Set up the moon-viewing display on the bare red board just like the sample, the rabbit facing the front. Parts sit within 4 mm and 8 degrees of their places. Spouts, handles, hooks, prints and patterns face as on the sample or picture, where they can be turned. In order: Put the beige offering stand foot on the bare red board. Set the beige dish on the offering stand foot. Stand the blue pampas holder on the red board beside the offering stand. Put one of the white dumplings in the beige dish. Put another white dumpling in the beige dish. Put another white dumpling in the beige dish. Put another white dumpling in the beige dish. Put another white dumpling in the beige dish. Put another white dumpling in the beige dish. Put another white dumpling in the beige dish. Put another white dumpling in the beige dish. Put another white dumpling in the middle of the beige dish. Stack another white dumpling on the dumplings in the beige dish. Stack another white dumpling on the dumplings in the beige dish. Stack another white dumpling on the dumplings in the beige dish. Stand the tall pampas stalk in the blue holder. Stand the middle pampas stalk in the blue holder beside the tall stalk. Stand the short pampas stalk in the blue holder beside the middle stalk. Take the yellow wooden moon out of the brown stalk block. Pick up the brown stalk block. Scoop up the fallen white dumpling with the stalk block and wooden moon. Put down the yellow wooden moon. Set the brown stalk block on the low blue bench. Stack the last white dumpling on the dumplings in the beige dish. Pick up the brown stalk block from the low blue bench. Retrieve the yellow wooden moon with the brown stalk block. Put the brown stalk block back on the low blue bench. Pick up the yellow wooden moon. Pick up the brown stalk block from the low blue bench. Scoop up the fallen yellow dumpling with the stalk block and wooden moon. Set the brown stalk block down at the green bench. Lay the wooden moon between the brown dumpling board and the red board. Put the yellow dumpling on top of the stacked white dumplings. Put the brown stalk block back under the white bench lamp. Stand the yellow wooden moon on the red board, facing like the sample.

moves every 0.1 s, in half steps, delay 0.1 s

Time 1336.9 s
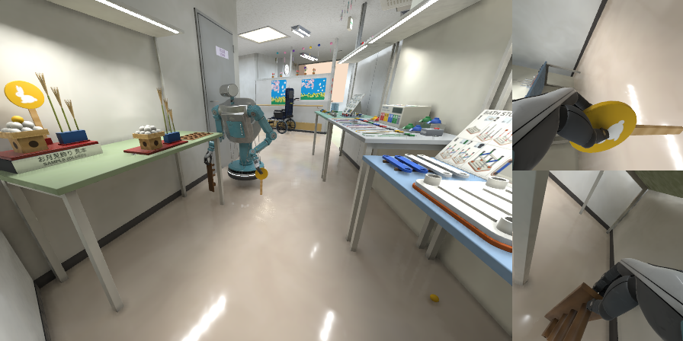C522 R373663710506600501439505421006t514534624i520555626m502556625e392605801 L511675674549587500497502600004t515465624i521447626m504445626e539595734

B492523526
B487533538
B483542549
B480549557
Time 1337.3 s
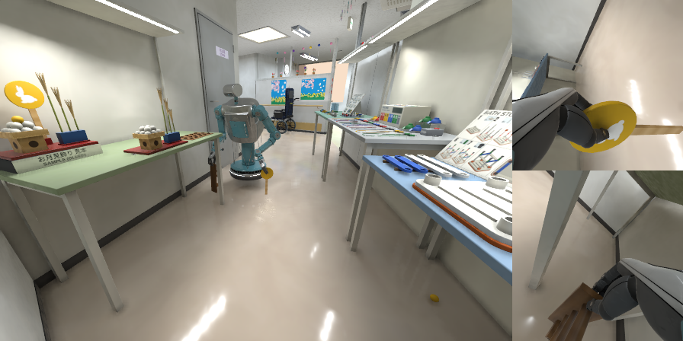C522 R389663702506600502445505416006t514534624i520555626m502556625e401605794 L529675677549587504489502599004t515465624i521447626m504445626e552595739

B478555563
B476558568
B475560570
Rt504529487m502492496 B475559569
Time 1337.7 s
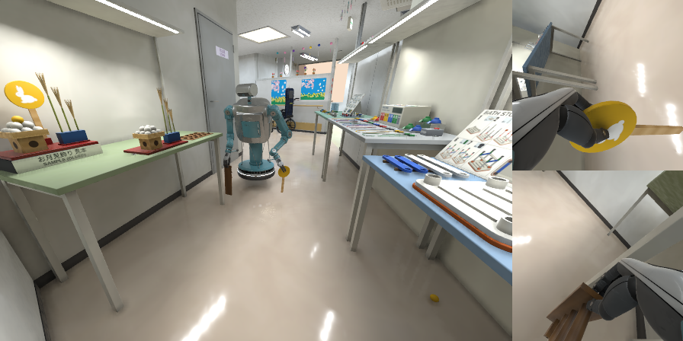C522 R433663688506600503462505408006t514534624i520555626m502556625e427605781 L575675689547587513471502596004t515465624i521447626m504445626e586595755

B476556566
B478552561
Rm501490495 B481546554
B484539545
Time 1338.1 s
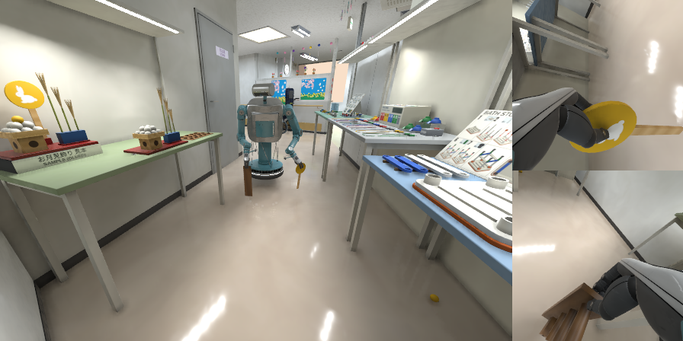C522 R482663682505600504482505402006t513534624i520555625m504556625e458605772 L621675713543588522452502588004t515465624i521447626m504445626e619595779

B488529534
B493519523
B498508511
B503501504
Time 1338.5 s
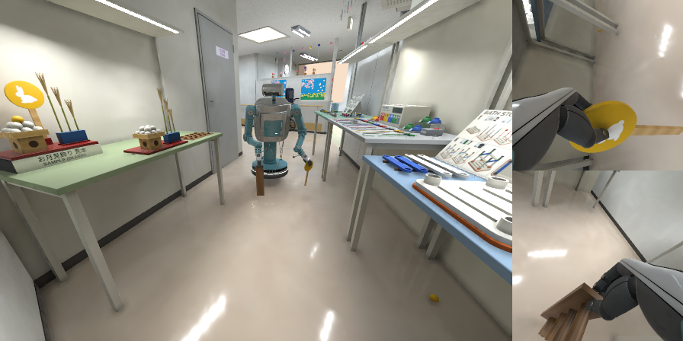C522 R509663684504600505493505400006t513534624i520554625m504556625e475605770 L644675730540588526442502582004t515465624i521447626m504445626e634595795

B510497504
B518495510
B526493516
B533491520
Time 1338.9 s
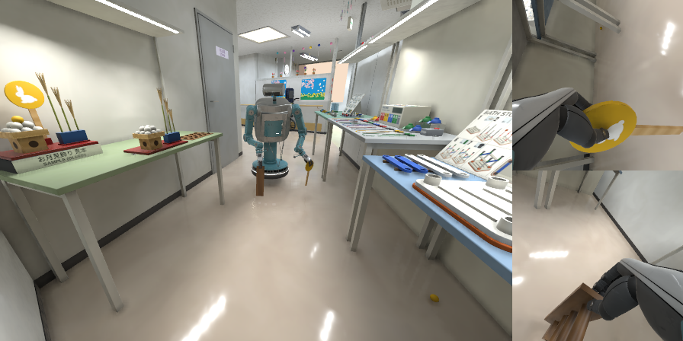C522 R511663679504600505495505400006t513534624i520555626m504556625e475605765 L645675727540588527441502581004t515465624i521447626m504445626e634595793

B540490524
B546488528
B552487532
Lt502484495m500506497 B557486535
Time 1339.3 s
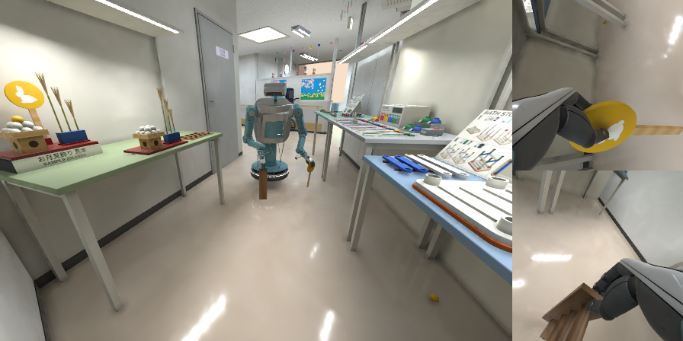C522 R518663660504600505502505400006t513534624i520555626m504556625e476605743 L648675718538588530435502576004t515465624i521447626m504445626e632595782

B561485537
B564484539
B566483540
B567483540
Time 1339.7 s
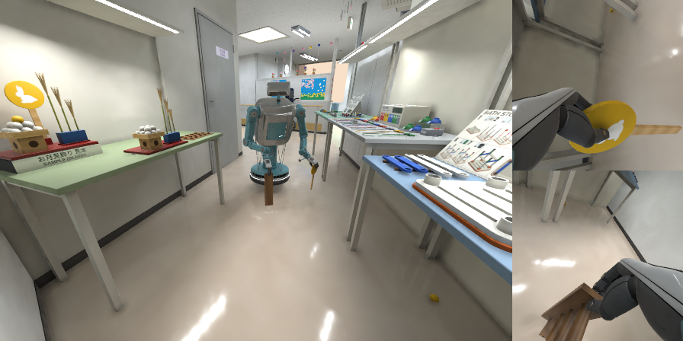C522 R531663631503600505513505401006t513534624i520554625m504556625e480605709 L653675703534587534427502568004t515465624i521447626m504446625e630595765

B568483540
B567484541
B565484540
Ri499478489 B562484538
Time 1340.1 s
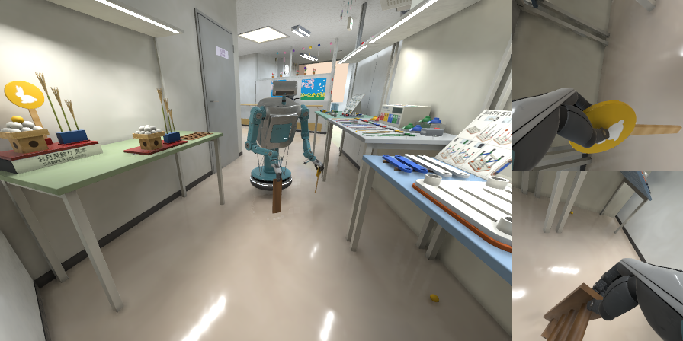C522 R549663600503600506525505403006t513534624i520555626m504556625e488605671 L661675687530587538419502559004t515465624i521447626m504446625e631595746

B558485535
B554487532
Ri498481490 B549488530
B543489526
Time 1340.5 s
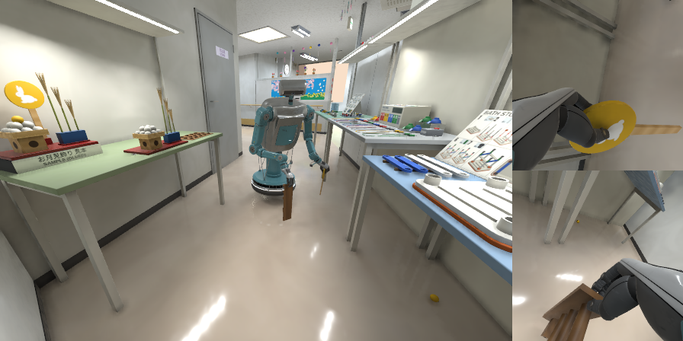C522 R568663576502600506536505407006t513534624i522554625m504556625e500605640 L670675675525587541413502549004t515465624i521447626m504446625e634595730

B536490522
Rt505528488i499479490 B529492518
B521494513
B513496508
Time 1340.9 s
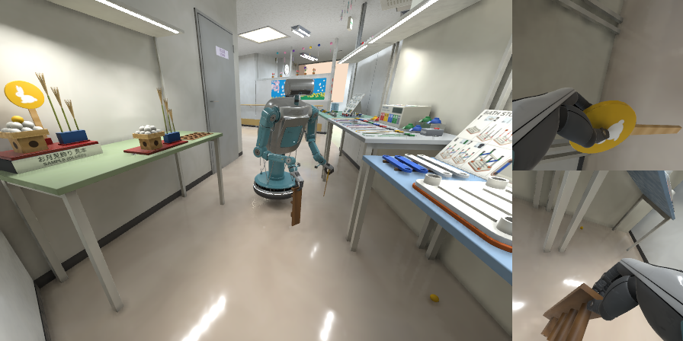C522 R582663561502600506542505410006t513534624i520554625m504556625e509605620 L677675667522587543410502543004t515465624i521447626m504446625e636595720

hold
B502497503
B503491508
B506483515
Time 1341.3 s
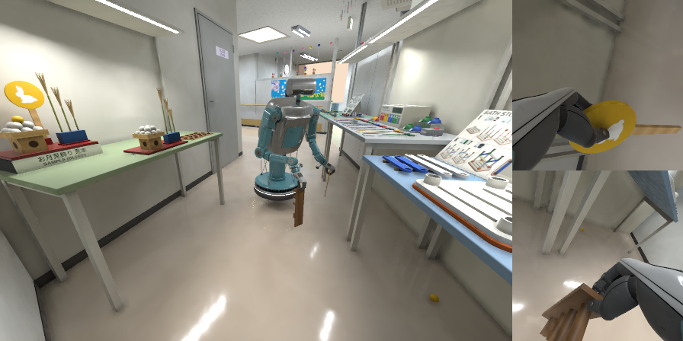C522 R585663558502600506544505410006t513534624i521554625m504556625e511605616 L678675666522587543409502542004t515465624i521447626m504446625e636595717

B508476521
Lt500484495 B510470526
B513464532
B516459537
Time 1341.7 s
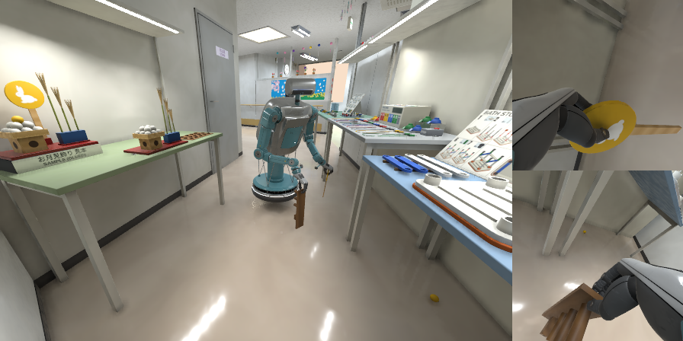C522 R586663552501600506549505413006t513534624i521554625m504556625e509605605 L672675665519588545407502536004t515465624i521447626m504446625e628595714

B518454542
B519449547
B520444550
B522441553
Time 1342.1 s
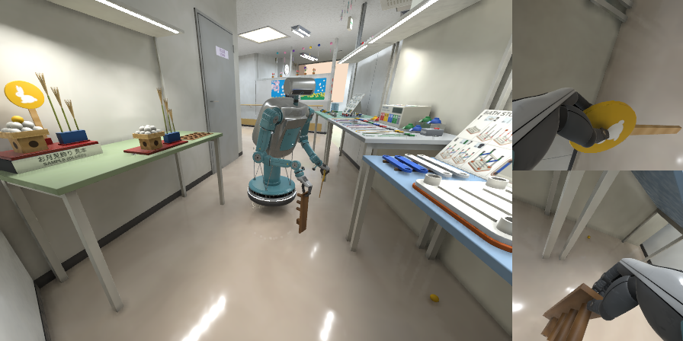C522 R590663539500600506560505420006t513534624i521554625m504556625e508605582 L662675662513588547403502524004t515465625i520447626m504446625e611595706

B524439556
B525437558
B525435559
B525434560
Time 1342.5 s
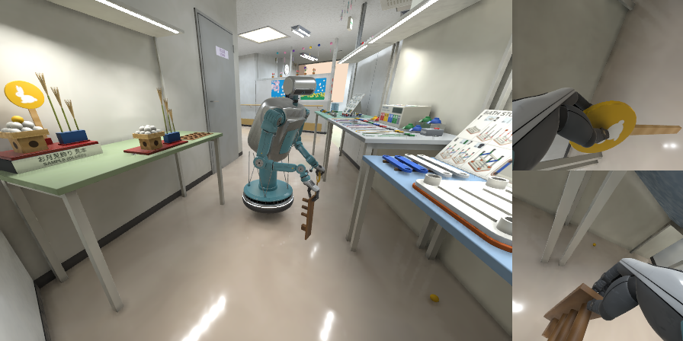C522 R598663523499600506573505431006t513534624i521554625m504556625e509605552 L648675657505588548400502507004t515465625i520447626m504446625e591595691

B525434560
B525435560
B525436559
B524438556
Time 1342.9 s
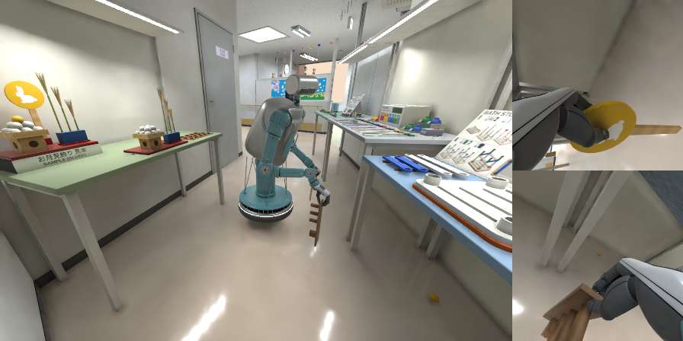C522 R610663508498600506584505446006t513534624i521554625m504556625e517605519 L634675648496587548401502489004t515465625i520447626m504446625e572595671

B523441553
B521444550
B519448547
B517453543
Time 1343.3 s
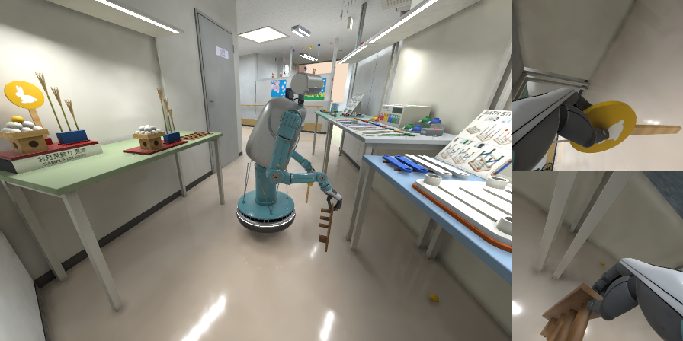C522 R623663496497600506592505461006t513534624i521554625m504556625e530605492 L623675638488587547404502472004t515465625i520447626m504446625e558595650

B515459538
B513464533
B511470527
B508476522
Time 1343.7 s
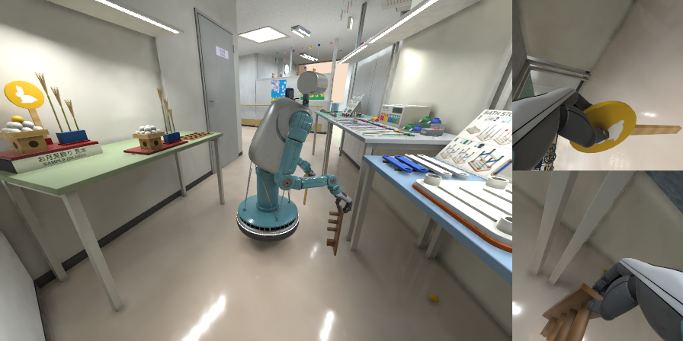C522 R633663489496600505596505472006t513534624i521554625m504556625e541605474 L616675630483587545408502461004t515465625i520447626m504446625e550595635

B506483516
B503489509
B502495503
B508497502
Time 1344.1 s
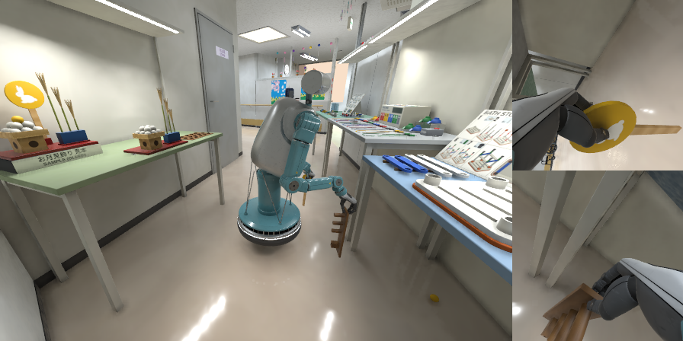C522 R638663486496600505597505477006t513534624i521554625m504556625e547605466 L614675627480587544410502456004t515465625i520447626m504446625e548595628

B520493505
Rt506528488i498478489 B533487509
B544482512
B552479513
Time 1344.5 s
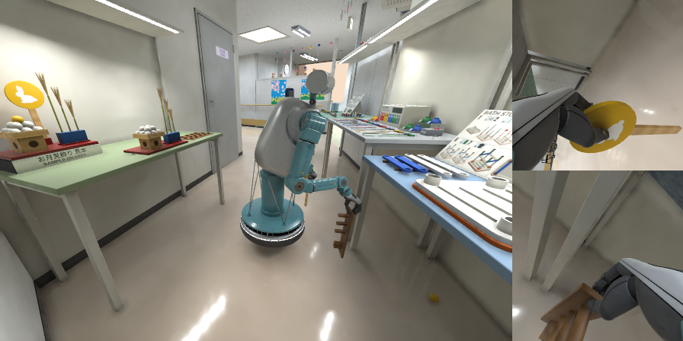C522 R646663484496600505598505478006t513534624i521554625m504556625e555605463 L620675624480587544411502455004t515465625i520447626m504446625e554595624

Ri497481490 B556478514
B555478515
B551480514
Ri498478489 B544482512
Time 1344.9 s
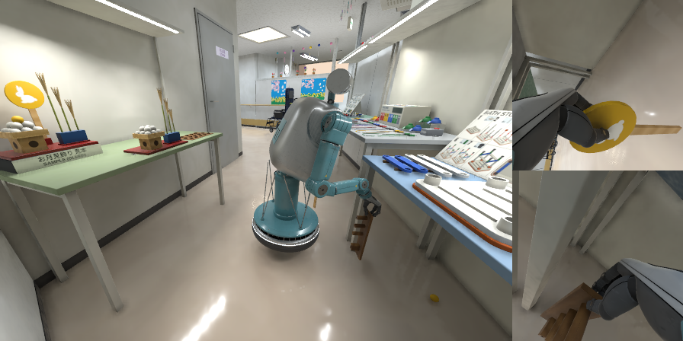C522 R671663479496600505598505483006t514534624i521554625m504556625e582605454 L640675618478587543413502451004t515465625i520447626m504446625e573595615

B535486509
B523491506
B509496502
Ri497479490
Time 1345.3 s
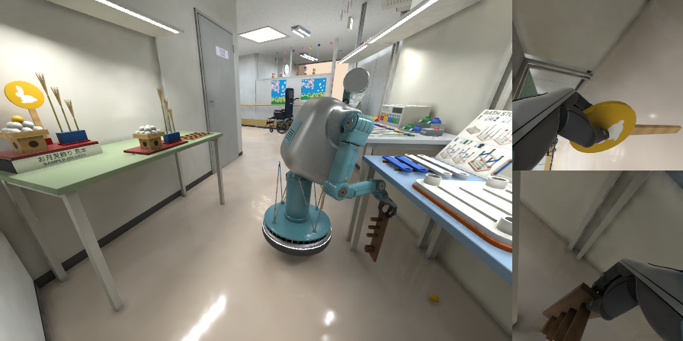C522 R689663476495600505599505485006t514534624i522554625m504556625e600605448 L653675614476587542414502449004t515465625i520447626m504446625e587595609

hold
hold
hold
hold
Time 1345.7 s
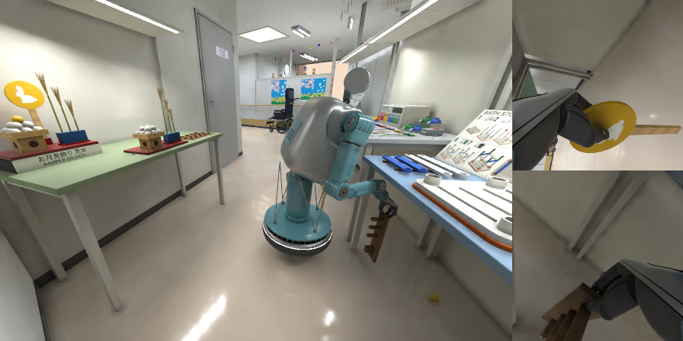C522 R689663476496600505599505485006t514534624i522554625m504556625e600605448 L653675614476587542414502449004t515465625i520447626m504446625e587595609

R501498486e505498476
R502498472e509494453
R504498460e508492449
R505498454
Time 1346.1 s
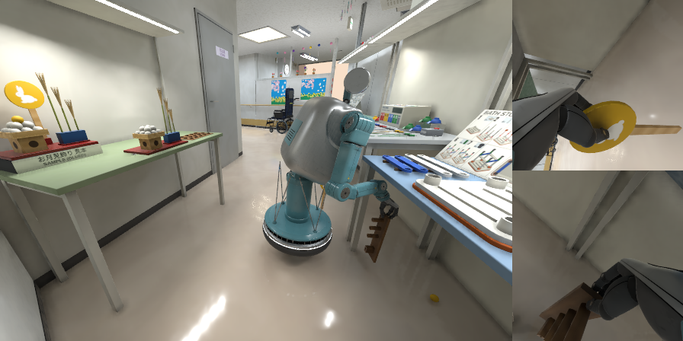C522 R689663473496600505599505485006t514534624i522554625m504556625e601604444 L653675614476587542414502449004t515465625i520447626m504446625e587595609

R504498448500502500500
R504498448500502498500
R506498450499506496500
R508498451497508493500
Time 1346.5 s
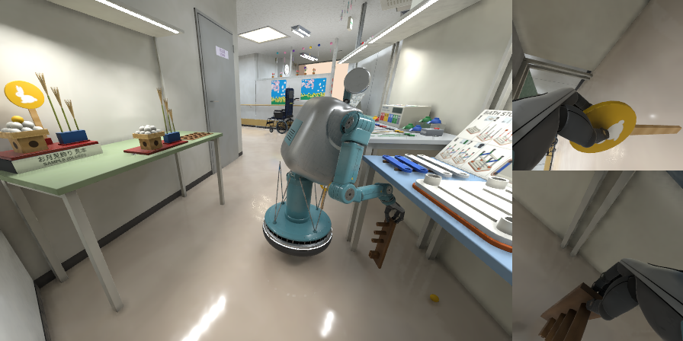C522 R690663463496600505599504485006t514534624i522554625m504556625e601602435 L653675614477587542414502449004t515465625i520447626m504446625e587595609

R510498451496512491500
R510498451496514489500
R510498451496514489500
R512498451496514489500
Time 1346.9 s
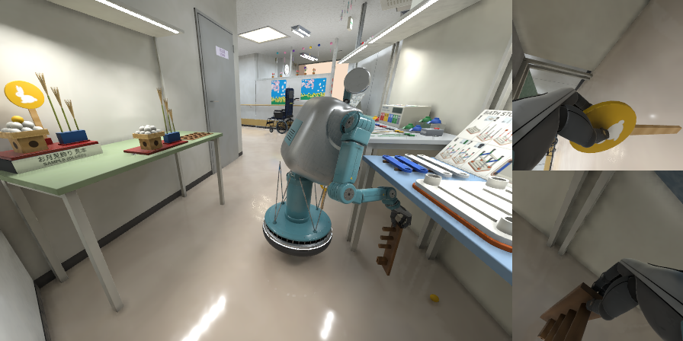C522 R692663452503600503597498477006t514534624i522554625m504556625e599601434 L653675614477587542414502449004t515465625i520447626m504446625e587595609

R512498451496514487500
R511498453496516487500
R513498454496516489500
R515500454494514489500
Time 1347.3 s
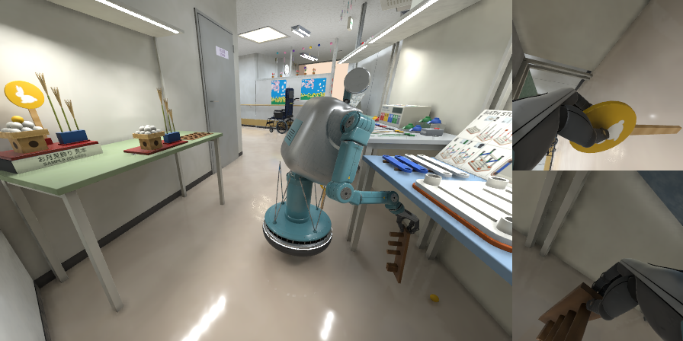C522 R695663442512599500594489467006t514534624i522554625m504556625e597601435 L653675614477587542414502449004t515465625i520447626m504446625e587595609

R523500458495512487500
R529502465495510487500
R534504472496508489500e523508509
R535504478496504489500
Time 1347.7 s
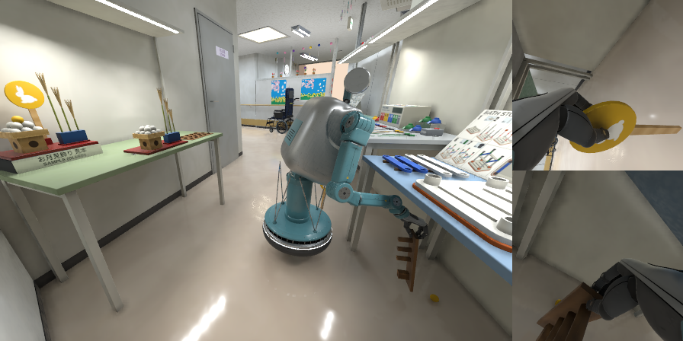C522 R700663433520598495589480459006t515534624i522554626m504556625e598602438 L653675614477587542414502449004t515465625i520447626m504446625e587595609

R536504485496504491500i497478488
R533504486496504491500
R531504486496502491500
R531504486496502491500e526506501
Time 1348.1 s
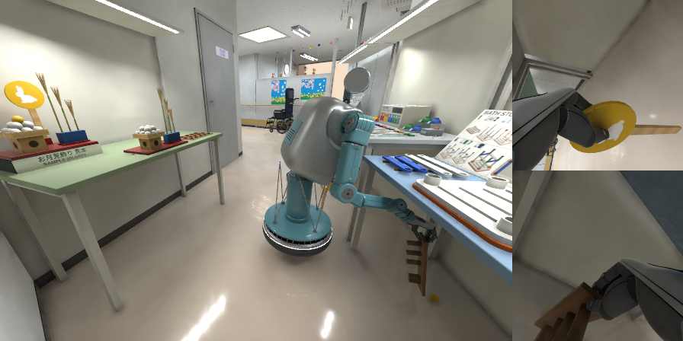C522 R708665429526596492586473456006t514534624i521554625m504556625e604604440 L653675614476587542414502449004t515465625i520447626m504446625e587595609

R531504488497502493500e530504494
R533502486497502493500e531502496
R531502486e531502498
R531504486e531502498
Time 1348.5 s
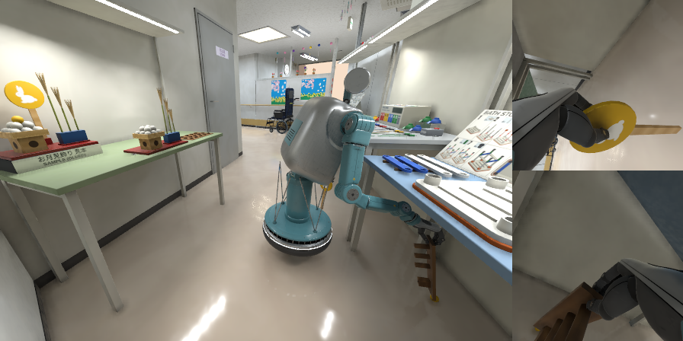C522 R715666426531594489584468456006t514534624i521554625m504556625e610605440 L653675614476587542414502449004t515465625i520447626m504446625e587595609

R529504486e531502496
R529502486498500498500e532500494
R525502487
R522502490
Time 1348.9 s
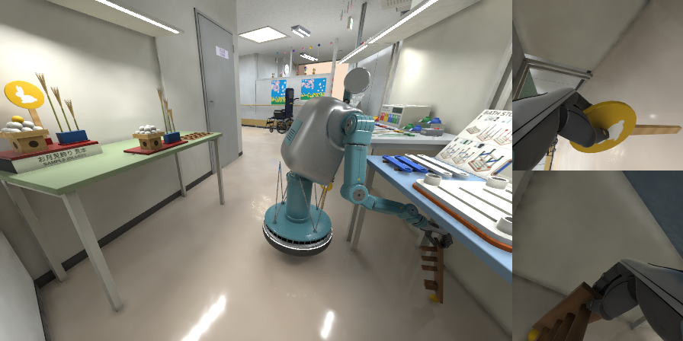C522 R721667423532594489583467456006t514534624i521554625m504556625e617605439 L653675614477587542414502449004t515465625i520447626m504446625e587595609

R513500495
hold
hold
hold
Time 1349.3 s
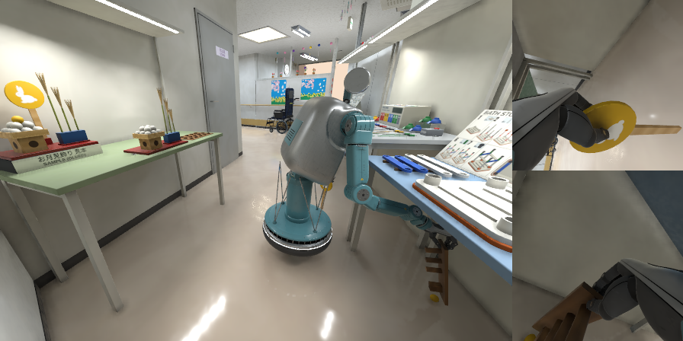C522 R724668421532594489583466456006t514534624i521554625m504556625e620605438 L653675614476587542414502449004t515465625i520447626m504446625e587595609

Rt505527489i498477488
hold
R498498502
hold
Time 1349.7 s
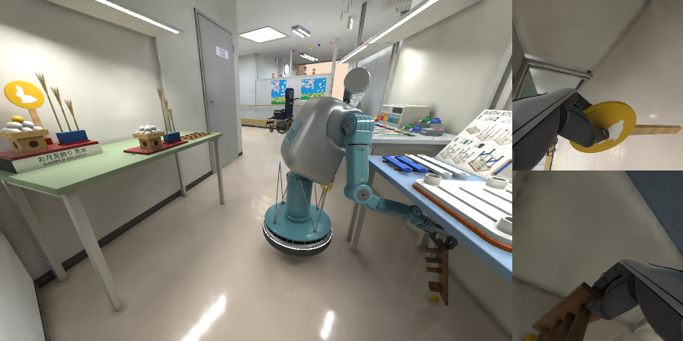C522 R724668421532594489583466456006t514534624i522554625m504556625e620605438 L653675614476587542414502449004t515465625i520447626m504446625e587595609

hold
hold
R504506503
R507514504498500500500
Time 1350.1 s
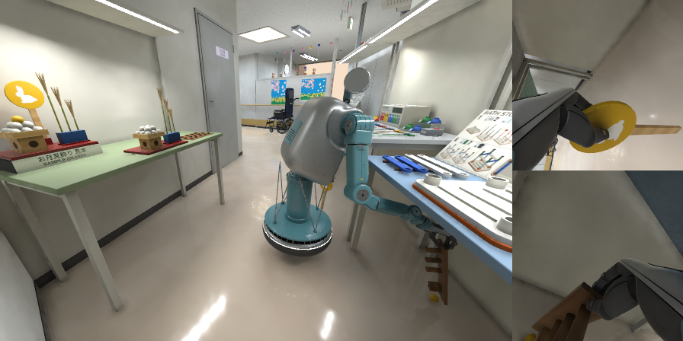C522 R724668421532594489583466456006t514534624i522554625m504556625e620605439 L653675614476587542414502449004t515465625i520447626m504446625e587595609

R509520504
R510522502498500500500e520502510
R510522502498500500500e522500504
R506520499e520498504
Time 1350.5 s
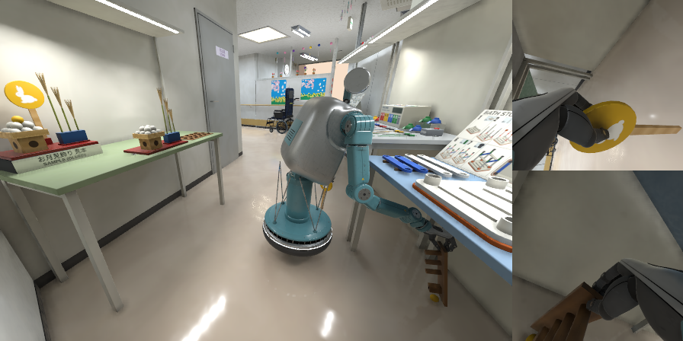C522 R726673422532594488583466457006t514534624i522554625m504556625e624606441 L653675614476587542414502449004t515465625i520447626m504446625e587595609

R505518497e519500508
R503520496e516502511
R500516500
R497512504
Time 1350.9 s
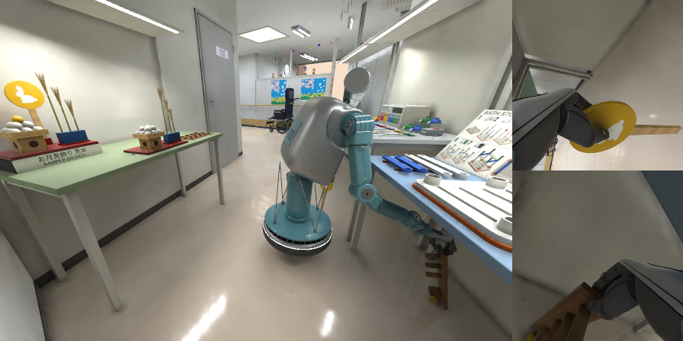C522 R727677422532594487583466457006t514534624i522554625m504556625e628605443 L653675614476587542414502449004t515465625i520447626m504446625e587595609

R495504503
R493500503
R491498502
R491498502
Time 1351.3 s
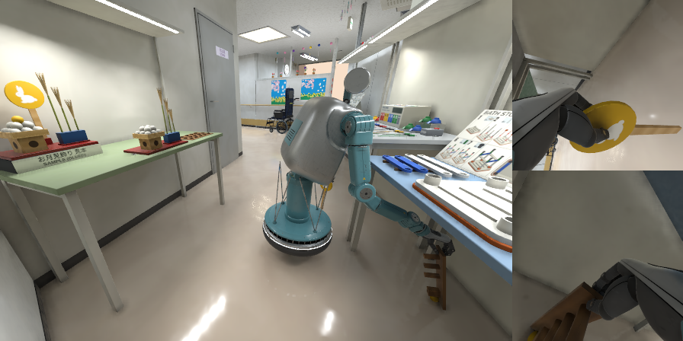C522 R726678422532594487583466457006t514534624i522554625m504556625e628606445 L653675614477587542414502449004t515465625i520447626m504446625e587595609

R491498504
R488496508500500502500
R486496507
R483496505502500502500
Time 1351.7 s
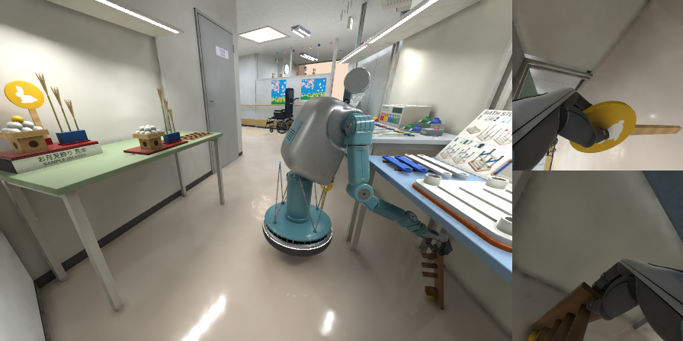C522 R724678424531594487584467457006t514534624i522554625m504556625e625606445 L653675614476587542414502449004t515465625i520447626m504446625e587595609

R483496505502500502500
R484496507501500504500
R484496509
R484494507502500502500
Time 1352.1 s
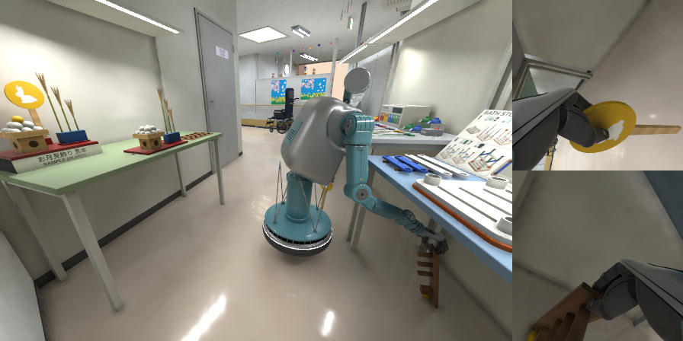C522 R720678425528595488584469456006t514534624i522554625m504556625e622606443 L653675614476587542414502449004t515465625i520447626m504446625e587595609

R482496507502500502500
R484496507501500504500 Li500509497m500505498
R482496509503500505500
R478496508503500507500
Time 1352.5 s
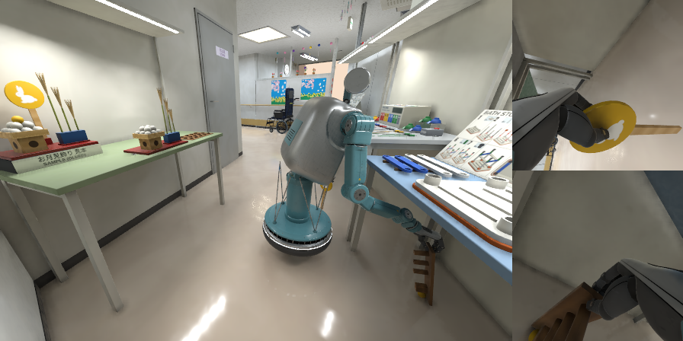C522 R717677426526596489585472456006t514534624i522554625m504556625e618606442 L653675614476587542414502449004t515465625i521446626m504445626e587595609

R478494510503500507500
R480494510503500507500
R480494508505500507500
R478494510504500509500
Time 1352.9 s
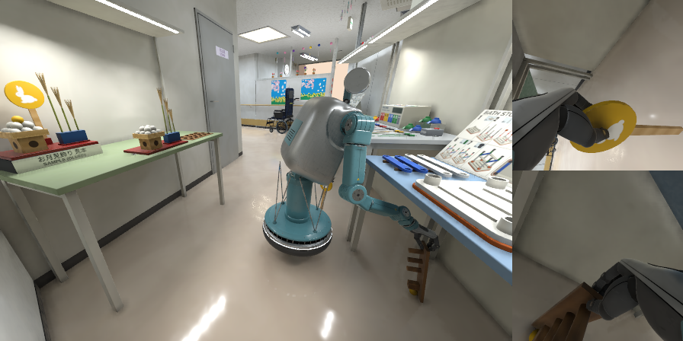C522 R712677428521597492587478455006t514534624i522554625m504556625e614605439 L653675614477587542414502449004t515465625i522446626m504445626e587595609

R478494510502500509500
R480494510503500507500
R480496510505500507500t505527489i497476487m501489495
R478496510504500509500
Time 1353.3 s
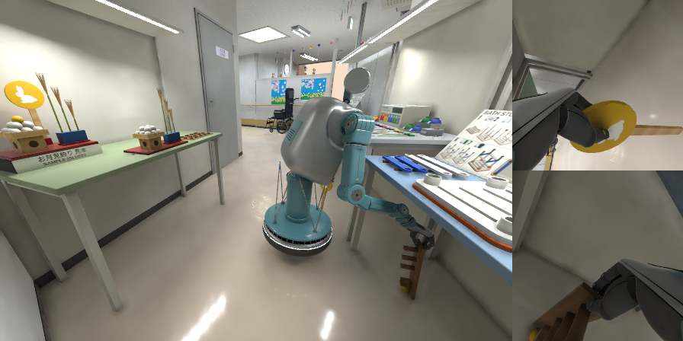C522 R707676431515599495588484455006t514534624i522554625m504556625e611605437 L653675614476587542414502449004t515465625i522446626m504445626e587595609

R478496510502498509500
R478496510503498507500
R478496508503500507500
R480496510505500507500
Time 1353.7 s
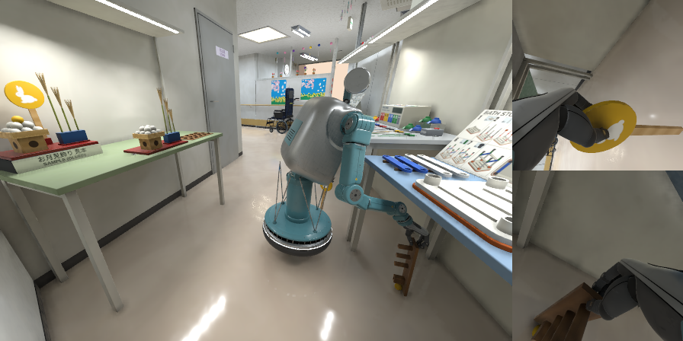C522 R702675433509600497589490455006t514534624i522554625m504556625e608604435 L653675614476587542414502449004t515465625i522446626m504445626e587595609

R478498510503500507500
R478498510503500507500
R478498510503500507500
R480496510503500507500
